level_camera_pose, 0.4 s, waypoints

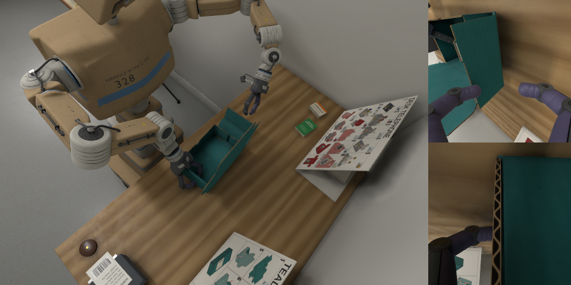R 11 902 299, 51 77 -38, 61 -2 79, 5, tips 0 -11 129, 0 10 128. L 205 808 557, -27 72 -65, 51 67 54, 46, tips 0 32 130, 0 -31 130. Base. Camera 1755, 7 88 47, 100 -8 0
R503726325551577462561498579005t500500500i500500500 L551702389473572435551567554046t500500500i500500500 B500500500

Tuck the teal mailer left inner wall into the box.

R503728325553574460561499579000t500506497i500493496 L543709379469563429546575547046i500499500
